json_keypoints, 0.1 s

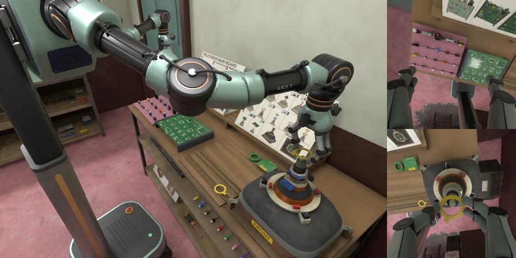R 420 -699 336, 1 1 -100, -32 -95 -1, 41, tips 0 -29 145, 12 27 146, -12 29 146. L 657 236 360, 0 0 -100, 0 -100 0, 126, tips 0 75 145, 12 -74 147, -12 -74 147. Base. Camera -139 -849 760, 56 61 -56, 72 -69 -4
{"right": {"points": [418.7, -700.0, 455.5, 429.5, -670.3, 335.9, 410.0, -727.7, 335.2], "thumb": [0.0, -29.3, 145.0], "index": [11.5, 27.4, 146.2], "middle": [-11.5, 29.3, 146.2]}, "left": {"points": [656.9, 235.9, 480.4, 656.7, 163.1, 360.2, 656.7, 309.2, 360.6], "thumb": [0.0, 75.1, 145.4], "index": [11.5, -74.1, 146.5], "middle": [-11.5, -74.1, 146.5]}, "base": [0.0, 0.0, 0.000]}

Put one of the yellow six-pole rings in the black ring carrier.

{"right": {"points": [419.8, -700.8, 439.0, 428.0, -679.7, 319.0, 412.6, -723.0, 319.1], "thumb": [0.0, -9.5, 139.1], "index": [11.5, 12.6, 142.3], "middle": [-11.5, 13.3, 142.2]}, "left": {"points": [656.7, 236.5, 480.3, 656.5, 163.6, 360.2, 656.5, 309.7, 360.4]}, "base": [0.1, -0.2, 0.000]}
